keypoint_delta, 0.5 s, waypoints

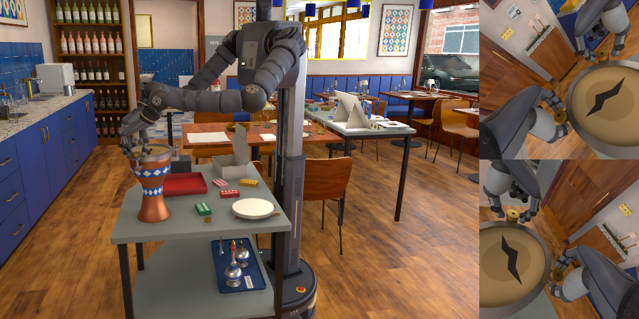R -421 370 1433, 0 100 -1, -77 0 -63, 32, tips 15 23 124, 24 70 125, 6 69 125, -10 40 63, -21 40 56. L -368 372 1263, 0 100 -1, 99 0 -12, 30, tips 15 -24 124, 24 -70 125, 6 -70 125, -10 -40 63, -21 -39 57. Base. Camera 666, 0 30 95, 100 0 0

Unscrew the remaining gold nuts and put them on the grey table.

R500501499501499468500500533t500505500i500494500m500495500r500500504l500499504 L501499498476500478517499526t500496500i500505500m500505500r500500502l500500502 B500500501
